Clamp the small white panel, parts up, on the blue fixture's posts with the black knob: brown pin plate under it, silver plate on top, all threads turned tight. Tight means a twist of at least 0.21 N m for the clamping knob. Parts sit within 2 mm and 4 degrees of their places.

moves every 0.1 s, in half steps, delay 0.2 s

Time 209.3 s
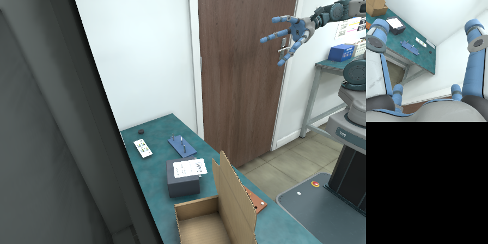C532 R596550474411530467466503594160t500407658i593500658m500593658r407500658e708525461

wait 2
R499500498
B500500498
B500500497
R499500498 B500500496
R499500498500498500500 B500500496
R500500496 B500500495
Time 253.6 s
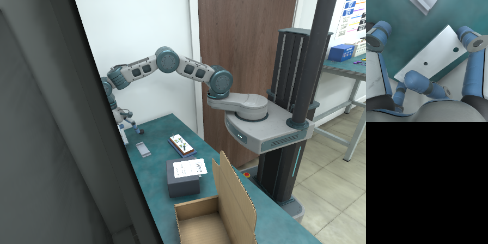C532 R413639454500600500409500458046t500411658i579500660m500476599r424500661e478556471

R625466465499496498500e588440517
R624466466
R625470465498496496500
R625478465500496496500
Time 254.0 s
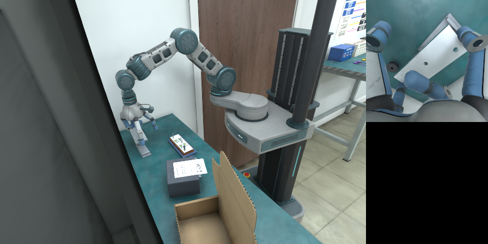C532 R442630446498600500410499456046t500411658i579500660m500476599r424500661e503537475

R621488470501494497500
R613498471501494497500
R586508480499494498500
R557514490498494496500
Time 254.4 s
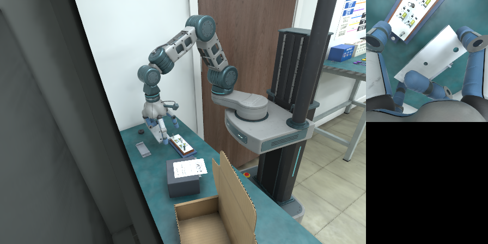C532 R468627439499600500412499453046t500411658i579500660m500476599r424500661e519528478

R529512495
hold
hold
hold
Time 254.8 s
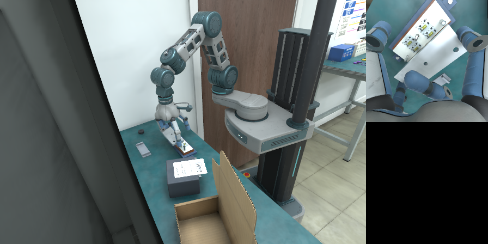C532 R476630438500600500413500451046t500411658i579500660m500476599r424500661e522527478

R518500505
R538502508
R547508510
R543514510
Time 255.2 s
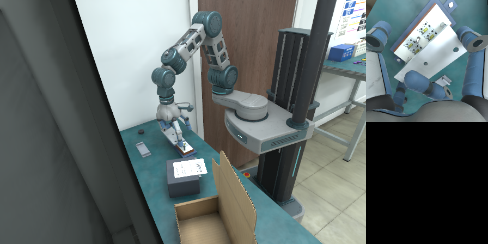C532 R478630438500600500413500451046t500411658i579500660m500476599r424500661e523527479

R528520506
R510520502
R500522500
R500522500
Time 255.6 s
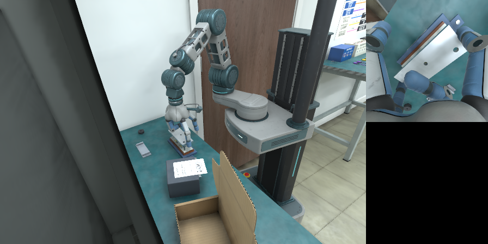C532 R486633440500600500413500451046t500411658i579500660m500476599r424500661e527526481

R500522500
R500522500
R500514500
hold
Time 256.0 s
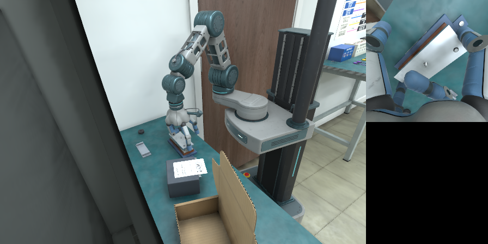C532 R485638440500600500413500451046t500411658i579500660m500476599r424500661e525527479

hold
Ri501500501r499500501
Ri498500502r502500502
Ri495500503r504500503
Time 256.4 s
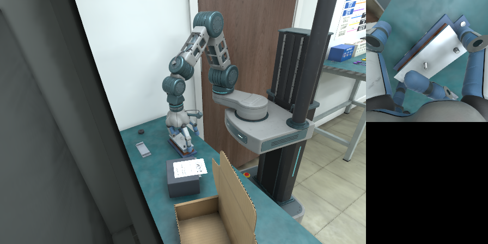C532 R485640440500600500413500451046t500411658i579500660m500476599r424500661e524527478

Ri496500502r504500502
Ri498500501r501500501
Ri503500500r496500500
Ri506500499r493500499
Ri507500498r491500498
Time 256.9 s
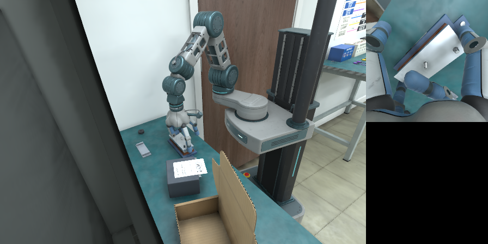C532 R485639440500600500413500451046t500411658i580500662m500476599r422500662e524527478

Ri505500498r492500497
Ri505500497r495500497
Ri504500497r495500497
hold
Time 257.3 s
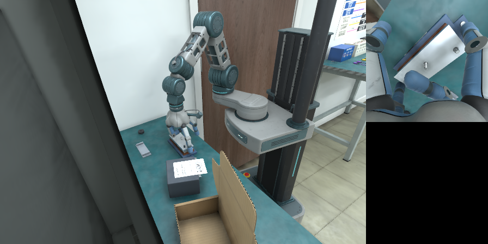C532 R485640440500600500413500451046t500411658i587500660m500476599r413500660e524527478

R500498500i500500499r499500499
R500486500
R500470500
R500454500
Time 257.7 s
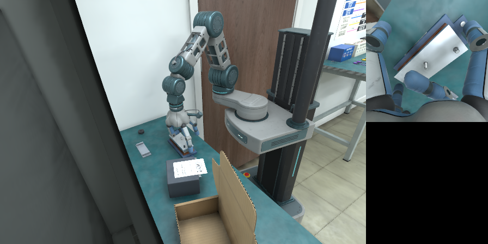C532 R486639440500600500413500451046t500411658i590500658m500476599r410500658e524527478

R500446500
R500452500
R500466500
R500484500
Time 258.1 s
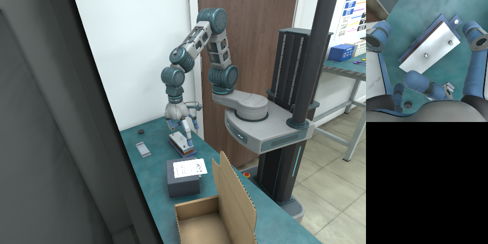C532 R485629440500600499413500451046t500411658i589500658m500476599r410500658e528525482

hold
R500500500
hold
Rt500505500i496500500m500512526r505500499
Rt500496500i504500500m500570564r496500500
Rt500495500m500613555
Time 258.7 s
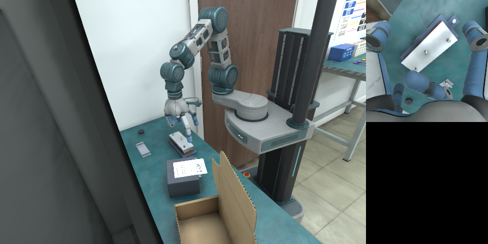C532 R485626440500600500413500451046t500411658i589500658m500476599r410500658e530524484

Rm500602530
Rt500498500i502500500
Rm500525494
hold
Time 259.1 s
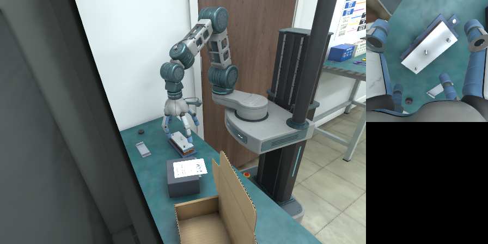C532 R485626440500600500413500451152t500407658i593500658m500578663r406500658e530524484

Rm500504498
hold
R496500502501498502500t500506500i494500500m500495500r506500500
R479496508500488513500t500512500i488500500m500489500r512500500
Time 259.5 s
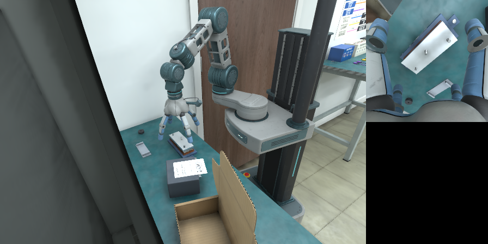C532 R485626440500600500413500451160t500406658i594500658m500593658r406500658e530524484

R460490518500478527500t500511499m500489499r511500499
R436486529501466544500t500510499i490500499m500490499r509500499
R415484540506452557500t500511499i489500499m500490499r510500499
R397484548516442559500t500513500i489500500m500488500r511500500
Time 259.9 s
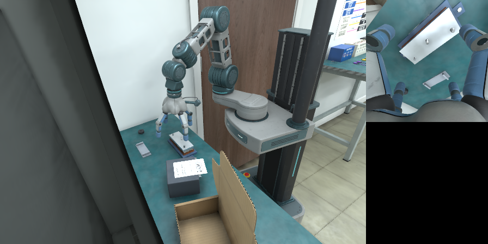C532 R479625442487599499420489441145t500418657i582500658m500582658r418500658e532524485

R390486556526438552500t500513500i488500500m500488500r511500500
R389494564535434534500t500513500i488500500m500488500r512500500
R391502569544432516500t500513500i488500500m500488500r511500500
R401512571547432492500t500513500i488500500m500488500r512500500e437524493
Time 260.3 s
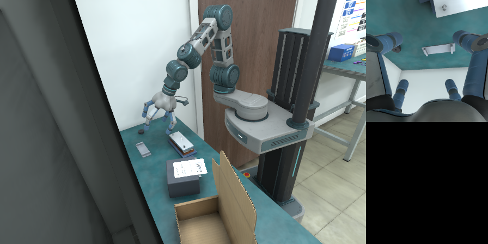C532 R453622455450587497468478408112t500436657i567500657m500567657r432500658e534523489

R415520568548434470500t500512500i488500500m500488500r512500500
R432528562541440456500t500512500i488500500m500488500r512500500
R446536549531448454500t500512500i488500500m500488500r512500500
R468542531519468466500t500512500i488500500m500488500r512500500
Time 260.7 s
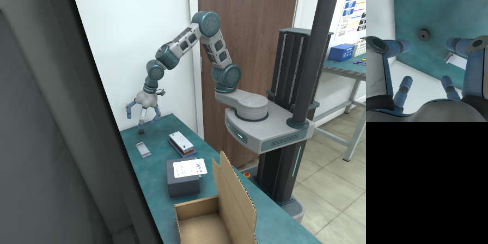C532 R435626470467594505516511402082t500452657i553500658m500553658r446500658e516530487

R487542515508486485500t500504500i488500500m500488500r512500500
R497526504t500504500i489500500m500490500r512500500
R500510500t500503500i495500500m500495500r506500500
Rt500501500r501500499
